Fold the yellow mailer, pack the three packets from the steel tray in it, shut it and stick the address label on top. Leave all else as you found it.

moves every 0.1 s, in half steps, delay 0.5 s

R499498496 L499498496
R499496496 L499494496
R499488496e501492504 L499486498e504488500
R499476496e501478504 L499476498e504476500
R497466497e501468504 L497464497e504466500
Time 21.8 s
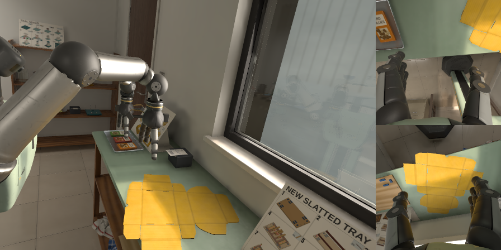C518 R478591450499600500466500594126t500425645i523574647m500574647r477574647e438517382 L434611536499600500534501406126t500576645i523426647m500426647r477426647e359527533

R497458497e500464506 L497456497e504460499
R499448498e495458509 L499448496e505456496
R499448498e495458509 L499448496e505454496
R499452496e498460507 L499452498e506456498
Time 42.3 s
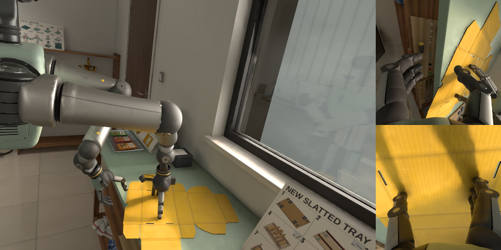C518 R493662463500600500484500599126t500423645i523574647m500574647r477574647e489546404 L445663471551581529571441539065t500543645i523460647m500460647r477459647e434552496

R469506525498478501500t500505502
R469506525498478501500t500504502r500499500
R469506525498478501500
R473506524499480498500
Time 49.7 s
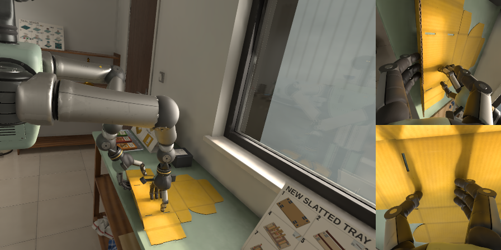C518 R493662465499600501459499591066t500457645i523541646m500541647r477541647e488544406 L466646483553581524574441533069t500543645i523456647m500456647r477456647e420540525

Lm500503500r500505500
Rr500498500
Ri500506501r500497500 L509506507m500502501
L490494502
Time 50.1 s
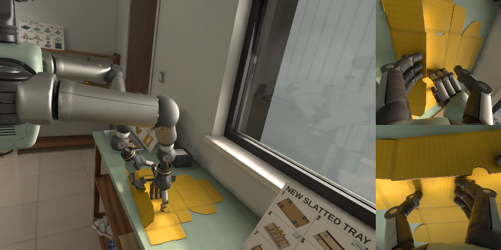C518 R493662465500600501460499592066t500458645i523541646m500541647r477543647e488544407 L476648486553582524575442533065t500543645i523460646m500460646r477459646e420540525

Rr500498500 L464482497i500502501r500504501
Rt500502501 L438472496504506500500i500500501m500501501
L422466503507514506500i500498500m500499500
Rr500498500 L418478526512532519500m500498500r500500501e455470550
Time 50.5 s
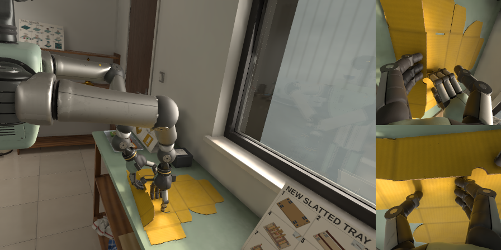C518 R493662465499600501460499592066t500458645i523541647m500541647r477544647e488544407 L476648487552582523575443533064t500543645i523460646m500460646r477459646e420540525

L418494548517548532500m500498500r500497500e419492579
Rr500498500 L419504562519560538500i500499500m500498500e401498586
Rr500498500 L415508568522568539500r500497500e395500578
R494532496499498498500i500507501 L424512558520572535500r500498500e402508562
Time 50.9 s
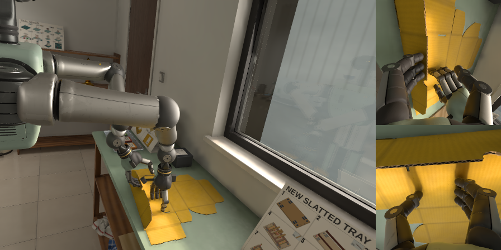C518 R493662465499600501460499592066t500458645i523541647m500541647r477542647e488544406 L467643486553582523576442530063t500543645i523461647m500462647r477463647e417536529

Rt500502500r500498500 L432518551519574531500e408516549
Rm500505501 L442522544515572528500e425512534
L451526539514568525500e437518527
L474536532512558519500e466522511
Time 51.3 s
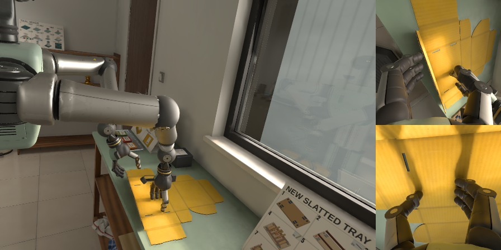C518 R493662465499600501460499592066t500458645i523541647m500541647r477542647e488544406 L448642496540590516592461492065t500543645i523460647m500460647r477460647e398535545

L494548522508544514500
L506550515506532510500
L515540511505522507500e509528496
L537514522501512502500e497522499
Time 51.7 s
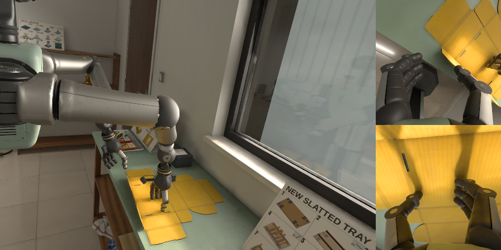C518 R493662465500600501460499592066t500457645i523541646m500541647r477541647e488544406 L433646507526596511579485441066t500543645i523459647m500459647r477459647e380538554

L556490534500504500500
L569486533
Ri500508502r500500501 L575494522
Rr500500501 L575498505
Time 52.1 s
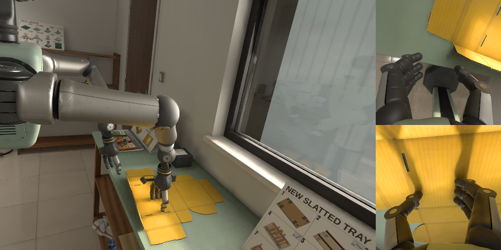C518 R493662465500600501460499592066t500457645i523541646m500541647r477540647e488544406 L432656511519598509559496419066t500543645i523459647m500459647r477459647e381543553

L570494487
Rr500501500 L560486468
L547478451
L531474436
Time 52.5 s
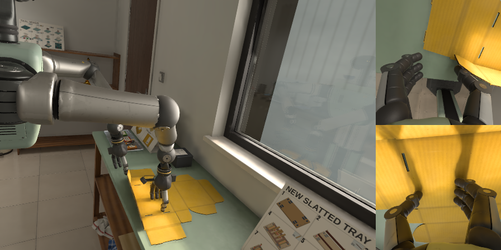C518 R493662465500600501460499592066t500457645i523541646m500541647r477540647e488544406 L443655517519598509556496417066t500543645i523459647m500459647r477459647e385543551

L513476430
Ri500509501 L499488432
Rm500505500 L488500436
Rt500501501 L481508447t500500499
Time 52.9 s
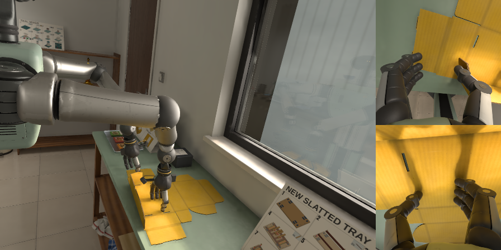C518 R493662465499600501460499592066t500457645i523541647m500541647r477540647e488544406 L457653513519598509556496417065t500542645i523459647m500459647r477459647e396543546

L478510455e519508484
L479510469e513502490
L484508481t500501500e508504493
hold
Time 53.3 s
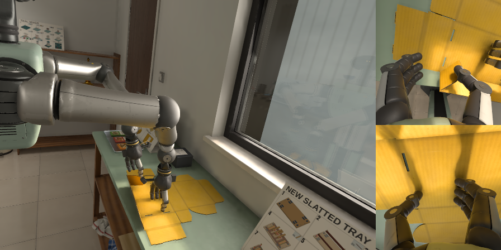C518 R493662465499600501460499592066t500458645i523541647m500541647r477541647e488544406 L459649499520598509556497417065t500542645i523459647m500459647r477459647e404543541

L497500499t500502500
Rm500503501r500501500 L498488507
L498474516
Rm500502501 L494456528498500501500
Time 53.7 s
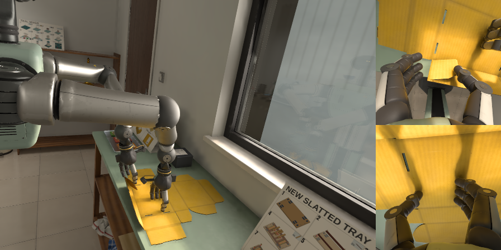C518 R493662465500600501460499592067t500458645i523541646m500542646r477541647e488544406 L455651490520598509556496417065t500542644i523459647m500459647r477459647e407545538

L492446535496494501500t500500501
L498454539491478504500
Rt500500501m500501501 L504470537481462505500
L511486539472444507500t500499500
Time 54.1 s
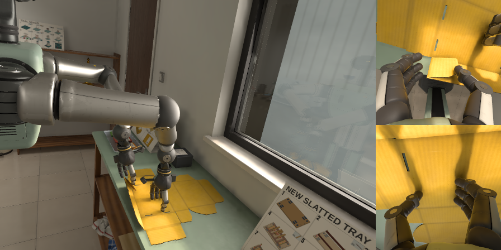C518 R493662465500600501460499592067t500458645i523541646m500543646r477541646e488544406 L454650491520598509556496417066t500543644i523459647m500459647r477459647e405543539

L514496540466430507500
Rm500501501 L514500540464426508500
Rm500500501 L514498540462426508500
L513498538462424508500
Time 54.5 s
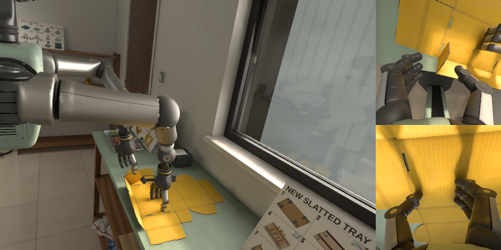C518 R493662465500600501460499592067t500458645i523541646m500542647r477541646e488544406 L453640498517598506565493424066t500544645i523459647m500459647r477459647e397538546

L511500539464426508500e451518517
Ri500510501 L511500539464426508500e450518515
L515500537464426508500e458518512
Rm500500501 L520506533462432513500e474522506
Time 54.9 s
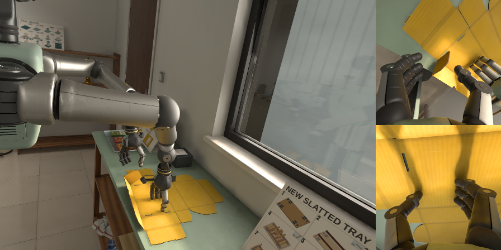C518 R493662465500600501460499592067t500457645i523540646m500542647r477541646e488544406 L455639506514598489594484469066t500543645i523459647m500459647r477459647e386541551

L528510528462440517500e497528497
Ri500511501 L538514526458440523500
L546518523453440527500
L547522522449440529500
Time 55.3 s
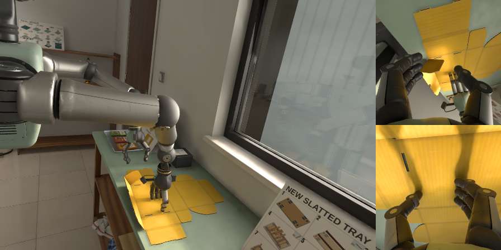C518 R493662465500600501460499592067t500457645i523540646m500542647r477541646e488544406 L457638514520594472595489529066t500543645i523459647m500459647r477459647e376545554

L547522522449442529500
Rt500501500m500499500 L547522522449440529500
Ri500512501 L547522522452440530500
Rr500499500 L545524521452440530500
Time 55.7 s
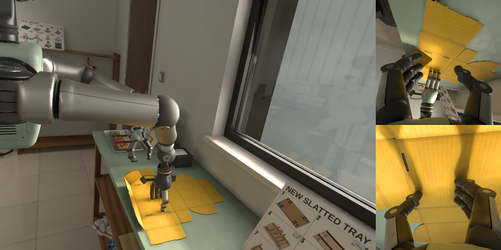C518 R493662465500600501460499592067t500457645i523540646m500542647r477541646e488544406 L464640520524586454571517569066t500543645i523459647m500459647r477459647e378552552

Rt500502501m500499501 L542522520453442527500
L534524515461454522500e527536470
L525526509474468515500e524528473
L515530505488482507500e524522473
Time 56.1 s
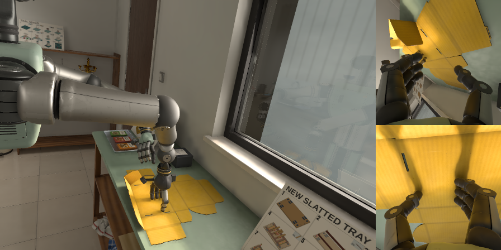C518 R493662465500600501460499592067t500457645i523540646m500542646r477541646e488544406 L474645524531570436528557577066t500543645i523459647m500459647r477459647e387562546

Ri500513502 L508532499e524516473
Rm500498501 L502528495e520512479
L503520497e516508485
Rt500502500i500513501
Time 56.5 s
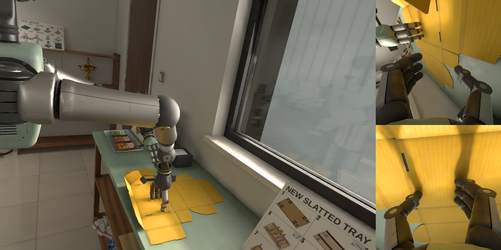C518 R493662465500600501460499592067t500457645i523540646m500542646r477541646e488544406 L482649528545556430489581558066t500543645i523459647m500459647r477459647e394570539

hold
L499504498t500504501
Ri500514501
L502502495t500506501
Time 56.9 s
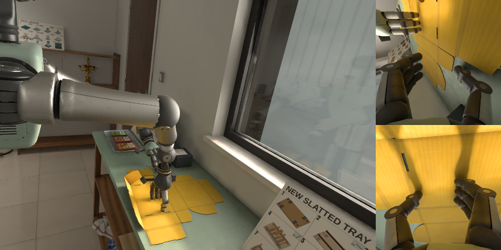C518 R493662465500600501460499592067t500457645i523540647m500542647r477541646e488544406 L484655528547554431485582555065t500542645i523459647m500459647r477459647e398573535

L507498484
Rm500497500 L513496473498502501500t500507500
L514498471t500506500
L511498474t500506500
